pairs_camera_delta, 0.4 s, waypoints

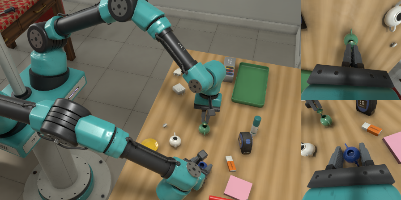R 180 230 1090, 59 -21 78, 77 43 -47, 44. L 212 67 1194, -1 84 55, -97 -14 19, 4. Camera 1778, -4 -70 -72

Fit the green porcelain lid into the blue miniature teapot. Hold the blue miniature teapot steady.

R: rotation rx=+0.0 ry=+0.1 rz=+0.0 grip=-4 | L: position x=-16 y=+89 z=-84 rotation rx=+0.7 ry=+9.8 rz=+10.2 grip=+1
